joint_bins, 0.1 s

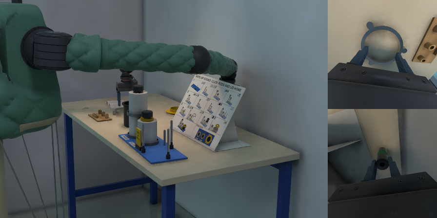R joints 85 21 -99 54 -88 78 -45, 1028 -169 97, 0 0 -100, 98 -20 0, 32. L joints 83 54 -100 92 84 -74 -70, 823 386 57, 0 1 -100, -95 32 1, 76. Torso joints 680. Base. Camera -720 -1828 697, 61 75 -24, 78 -63 0

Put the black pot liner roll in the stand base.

132 129 129 129 129 132 127 1 128 128 128 128 128 128 128 177 128 128 128 128
